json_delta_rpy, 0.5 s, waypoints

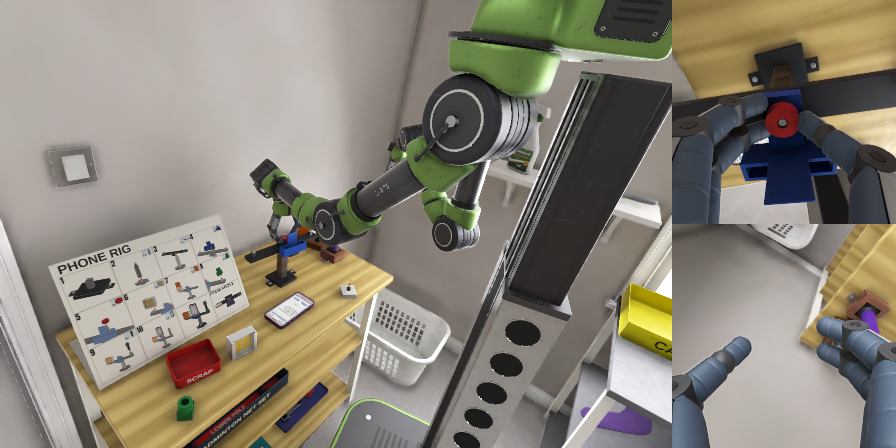R 362 -497 340, 30 -23 -93, -25 92 -31, 53, tips 0 -36 145, 12 34 146, -12 34 146. L 571 -106 172, 0 0 -100, -56 -83 0, 20, tips 0 18 144, 12 -22 148, -12 -17 146. Base. Camera 70 772 776, 31 -83 -47, -90 -41 13

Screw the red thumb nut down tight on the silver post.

{"right": {"position": {"x": -0.5, "y": -0.1, "z": 0.2}, "rotation": {"roll": 0.1, "pitch": -0.1, "yaw": 0.0}, "thumb": {"thumb_x": 0.0, "thumb_y": -0.3, "thumb_z": 0.0}, "index": {"index_x": 0.0, "index_y": 0.4, "index_z": 0.0}, "middle": {"middle_x": 0.0, "middle_y": 0.4, "middle_z": 0.1}}, "left": {"position": {"x": 0.6, "y": 0.4, "z": 4.5}, "rotation": {"roll": -0.5, "pitch": -0.2, "yaw": 4.8}, "grip": 0.19, "thumb": {"thumb_x": 0.0, "thumb_y": 2.2, "thumb_z": 0.1}, "index": {"index_x": 0.0, "index_y": -2.6, "index_z": 0.1}, "middle": {"middle_x": 0.0, "middle_y": -2.0, "middle_z": 0.2}}, "base": {"forward": 0.0, "left": -0.1, "turn_left": 0.0}}
